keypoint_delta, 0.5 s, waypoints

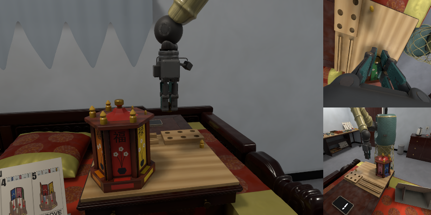R 22 162 656, 0 100 0, 16 0 -99, 13. Base. Camera 599, 0 25 97, 100 1 0

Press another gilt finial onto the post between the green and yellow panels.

R437454433500501493499501505
